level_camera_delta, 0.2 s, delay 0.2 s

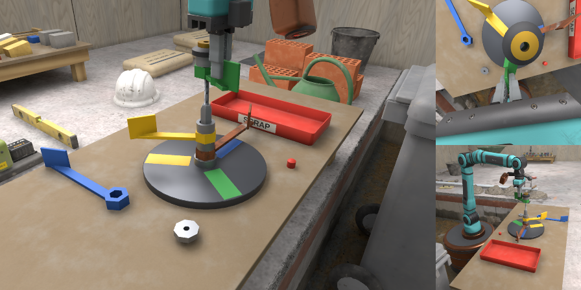R 9 165 540, 0 100 -1, 63 0 78, 6. Base. Camera 618, 2 50 86, 100 -3 0

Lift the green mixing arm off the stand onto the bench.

R454523432501480501495 B500500500
